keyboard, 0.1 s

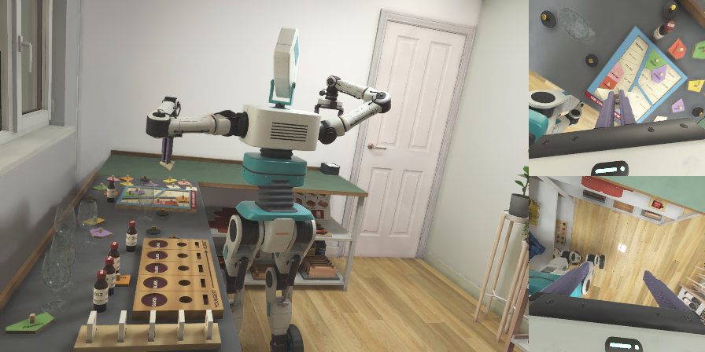R 358 192 2145, 0 100 0, 94 0 35, 128. L -408 391 1816, 0 100 0, -85 0 53, 11. Base. Camera 614, 3 22 98, 99 -13 0

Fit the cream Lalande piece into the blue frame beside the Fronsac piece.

L> x11 B 0 0 -1.7
